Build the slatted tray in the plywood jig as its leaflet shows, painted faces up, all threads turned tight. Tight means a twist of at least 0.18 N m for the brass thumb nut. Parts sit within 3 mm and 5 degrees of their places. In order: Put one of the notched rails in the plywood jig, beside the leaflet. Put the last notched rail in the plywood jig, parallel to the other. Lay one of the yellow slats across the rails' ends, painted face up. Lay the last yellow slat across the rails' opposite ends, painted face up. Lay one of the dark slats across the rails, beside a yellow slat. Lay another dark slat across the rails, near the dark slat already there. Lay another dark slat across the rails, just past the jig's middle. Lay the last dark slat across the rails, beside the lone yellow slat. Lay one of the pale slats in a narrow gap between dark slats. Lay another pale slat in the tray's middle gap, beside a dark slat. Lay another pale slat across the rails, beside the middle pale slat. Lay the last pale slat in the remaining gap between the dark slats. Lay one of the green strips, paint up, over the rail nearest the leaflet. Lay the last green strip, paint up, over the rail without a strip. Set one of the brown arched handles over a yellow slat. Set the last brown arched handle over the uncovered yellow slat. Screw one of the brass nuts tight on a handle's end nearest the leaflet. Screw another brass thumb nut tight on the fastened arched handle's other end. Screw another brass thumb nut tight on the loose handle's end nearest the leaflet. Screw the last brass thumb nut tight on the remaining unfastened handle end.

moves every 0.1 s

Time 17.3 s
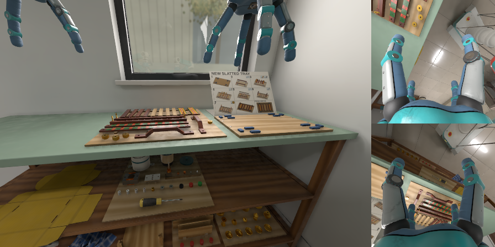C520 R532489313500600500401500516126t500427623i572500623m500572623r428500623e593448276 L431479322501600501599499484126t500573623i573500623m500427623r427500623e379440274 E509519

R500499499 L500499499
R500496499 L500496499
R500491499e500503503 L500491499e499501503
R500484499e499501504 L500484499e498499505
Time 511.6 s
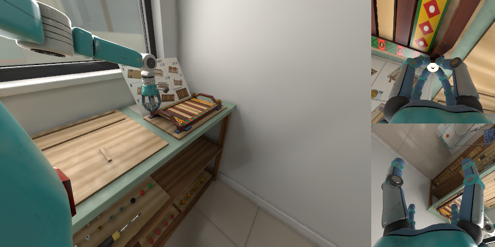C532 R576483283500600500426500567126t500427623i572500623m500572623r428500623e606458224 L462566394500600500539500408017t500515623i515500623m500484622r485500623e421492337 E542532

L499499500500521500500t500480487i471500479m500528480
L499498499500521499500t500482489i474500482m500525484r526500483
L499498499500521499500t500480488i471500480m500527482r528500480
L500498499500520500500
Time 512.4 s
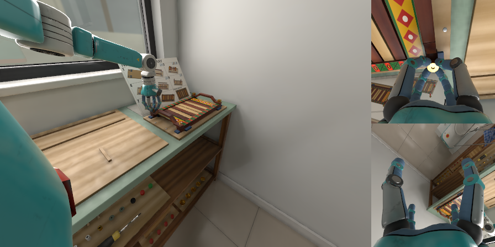C532 R576483283500600500426500567126t500427623i572500623m500572623r428500623e606458224 L462566394500600500493500400016t500514622i515500622m500485622r485500622e421491338 E542532

L500498499500508500500
L499498499500507500500
L500498499500507500500
L500498499500508500500
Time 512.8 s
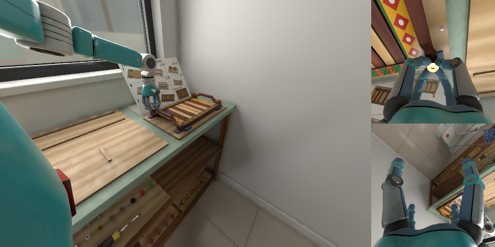C532 R576483283500600500426500567126t500427623i572500623m500572623r428500623e606458224 L462566394500600500482500402016t500514622i515500622m500485622r485500622e421491337 E542532

L499498499500499500500
hold
hold
hold
hold
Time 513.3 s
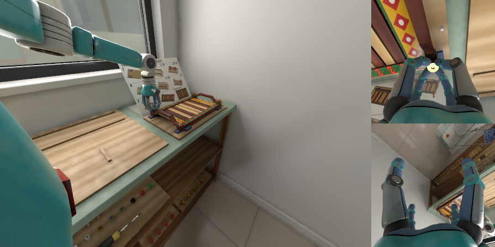C532 R576483283500600500426500567126t500427623i572500623m500572623r428500623e606458224 L462566394500600500483500401016t500514622i515500622m500485622r485500622e421491337 E542532

L499498499500504500500
L500498499500507500500
L500498499500506500500
hold
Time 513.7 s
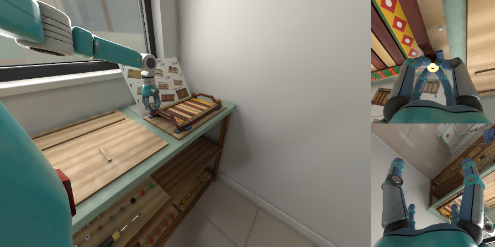C532 R576483283500600500426500567126t500427623i572500623m500572623r428500623e606458224 L462566394500600500477500403016t500514622i515500622m500485622r485500622e421491337 E542532

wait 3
Lt500490495i484500492m500515493r516500492
Lt500501500i499500500m500501500r501500500
Lt500501500i501500500m500499500r499500500
L499499499t500502500i502500500m500498500r498500500
Lt500503499i503500499m500497499r497500499
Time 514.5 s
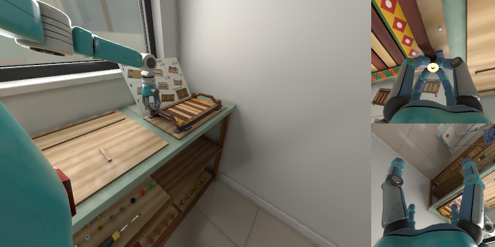C532 R576483283500600500426500567126t500427623i572500623m500572623r428500623e606458224 L462566394500600500477500403021t500516623i517500623m500482623r483500623e421491338 E542532

Lt500505500i506500500m500495500r495500500
Lt500505500i506500500m500494500r495500500
Lt500504501m500497501
hold
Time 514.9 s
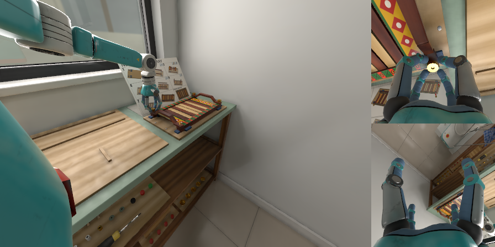C532 R576483283500600500426500567126t500427623i572500623m500572623r428500623e606458224 L462566394500600500476500403032t500522623i523500623m500477623r478500623e421491338 E542532

hold
L500498500
L500496500
L500492499
L499487499
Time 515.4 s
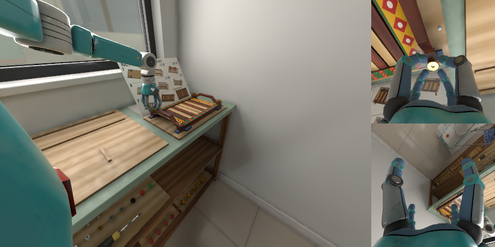C532 R576483283500600500426500567126t500427623i572500623m500572623r428500623e606458224 L462564394500600500476500403032t500523623i523500623m500477623r477500623e421491338 E542532

L499483493500493500500m500499500
L500481482500482500500
L500483469501470500500
L499487459501459500500
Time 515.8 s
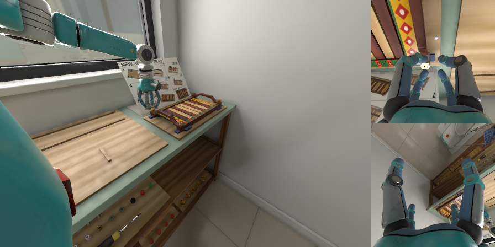C532 R576483283500600500426500567126t500427623i572500623m500572623r428500623e606458224 L462558385500600501508501400033t500523623i523500623m500477623r477500623e413485336 E542532

L499492453500453500500
L500496451500451500500
L500498451500450500500
L500498450500449500500
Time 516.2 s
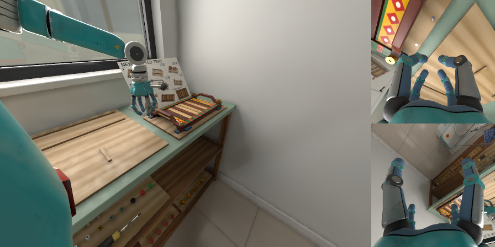C532 R576483283500600500426500567126t500427623i572500623m500572623r428500623e606458224 L461556364499600500572501431033t500523623i523500623m500476623r477500623e403479331 E542532

L500498449500448500500
L499498449500448500500
L500499450500448500500
L500500451500449500500
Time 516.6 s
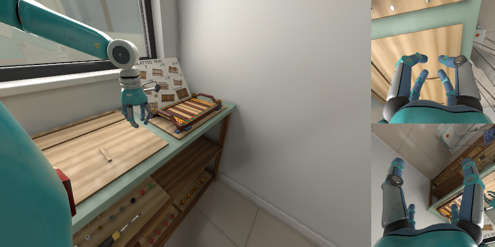C532 R576483283500600500426500567126t500427623i572500623m500572623r428500623e606458224 L461556345500600500599500490033t500523623i523500623m500476623r477500623e397475328 E542532

L499501455500454500500
L499502462500461500500
L500504472500471500500
L500506483500482500500
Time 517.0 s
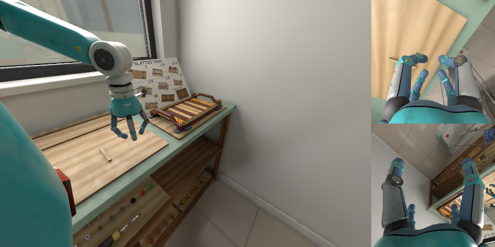C532 R576483283500600500426500567126t500427623i572500623m500572623r428500623e606458224 L461558328500600500588500548033t500523623i523500623m500476623r477500623e395476326 E542532

L500506492500491500500
L500502497
hold
hold
hold
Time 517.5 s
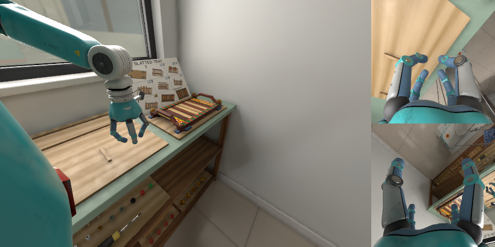C532 R576483283500600500426500567126t500427623i572500623m500572623r428500623e606458224 L461560327500600500585500552033t500523623i523500623m500476623r477500623e395478326 E542532

B495500500
B486500500
B475500500
B465500500
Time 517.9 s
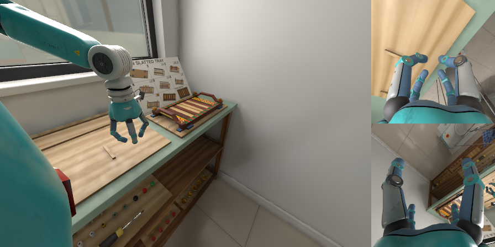C532 R576484283500600500426500567126t500427623i572500623m500572623r428500623e605458223 L461560327500600500585501552033t500523623i523500623m500476623r477500623e394478325 E542532

B456500500
L499499499 B448500500
B441500501
B436500501
